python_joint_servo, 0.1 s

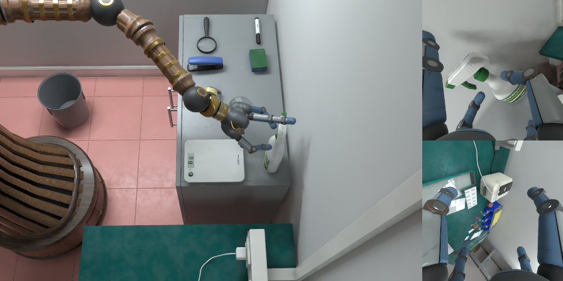R joints 98 75 -83 118 37 -66 68, 660 -715 272, 70 -43 -57, 34 -51 79, 195, tips 0 -110 179, 109 0 179, 0 109 179, -109 0 179. L joints 13 84 -100 63 -151 37 -17, 1053 -61 192, 86 -24 -46, -27 -96 0, 58, tips 0 38 179, 143 0 160, 0 -40 179, -146 0 158. Torso joints 286. Camera 840 -670 1470, 1 42 -91, 100 -1 1
right.servo_j([1.711, 1.304, -1.449, 2.055, 0.645, -1.159, 1.190])
right.gripper.move(0.195)
right.move_thumb(0.000, -0.110, 0.179)
right.move_index(0.109, 0.000, 0.179)
right.move_middle(0.000, 0.109, 0.179)
right.move_ring(-0.109, 0.000, 0.179)
left.servo_j([0.220, 1.465, -1.747, 1.105, -2.638, 0.642, -0.304])
left.gripper.move(0.058)
left.move_thumb(0.000, 0.038, 0.179)
left.move_index(0.143, 0.000, 0.160)
left.move_middle(0.000, -0.040, 0.179)
left.move_ring(-0.146, 0.000, 0.158)
torso.move(0.286)

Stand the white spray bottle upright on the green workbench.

left.servo_j([0.173, 1.454, -1.747, 1.004, -2.620, 0.590, -0.330])
left.gripper.move(0.050)
left.move_thumb(0.000, 0.035, 0.179)
left.move_index(0.146, 0.000, 0.157)
left.move_middle(0.000, -0.035, 0.179)
left.move_ring(-0.146, 0.000, 0.157)
